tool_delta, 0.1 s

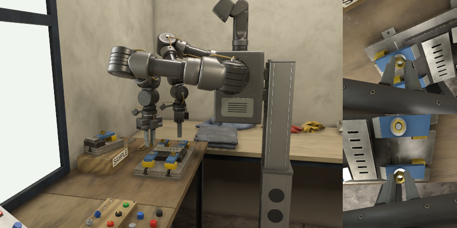R 35 417 1498, 1 100 1, 6 -1 100, 18. L -101 418 1352, 0 100 1, 78 0 63, 18. Base. Camera 542, 0 21 98, 100 1 0

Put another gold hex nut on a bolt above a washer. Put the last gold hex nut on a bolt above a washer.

R497500502501501500482 L498501502500500500482
